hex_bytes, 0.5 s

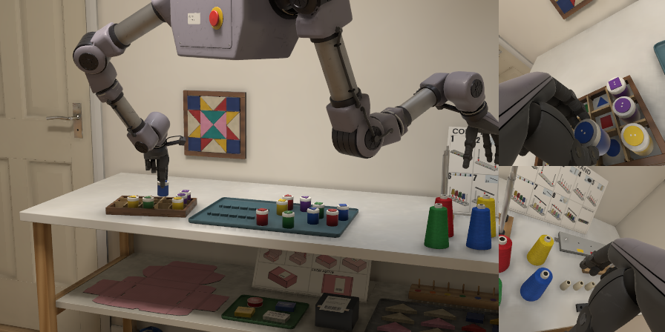R 588 347 1753, 0 100 0, 79 0 61, 96, tips 15 -12 123, 26 105 124, 5 106 125, -16 106 122, -40 102 103. L -280 502 2203, 0 100 0, 11 0 -99, 31, tips 15 -23 124, 22 -69 126, 5 -67 125, -12 -43 56, -28 -40 51. Base. Camera 610, 0 20 98, 100 0 0

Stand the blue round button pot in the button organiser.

8008008008008008000008008008008008008008008008008008008008008008007E47FD902800800800D51800800800800800800800800800800800800800800800800800800
